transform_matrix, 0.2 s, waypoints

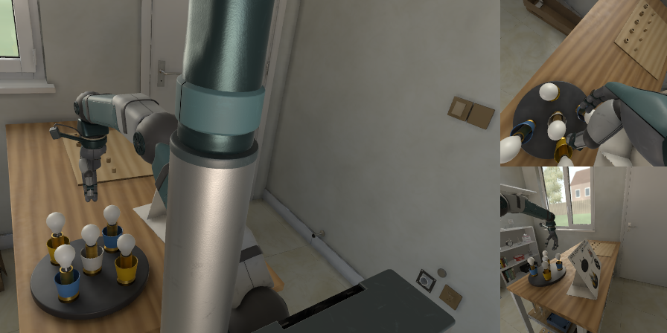R 664 97 229, -59 12 -80, 78 -16 -61, 56, tips 15 11 124, 21 82 126, 4 83 125. Base. Camera -235 280 796, 71 -55 -44, -55 -82 14
matrix: 0.197 0.780 -0.594 0.664 0.980 -0.158 0.118 0.097 -0.002 -0.605 -0.796 0.229; gripper: 0.056; thumb: 0.015 0.011 0.124; index: 0.021 0.082 0.126; middle: 0.004 0.083 0.125
base: 0.000 0.000 0.000

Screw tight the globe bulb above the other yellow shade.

matrix: -0.300 0.760 -0.577 0.665 0.954 0.238 -0.183 0.108 -0.002 -0.605 -0.796 0.230; index: 0.021 0.082 0.125
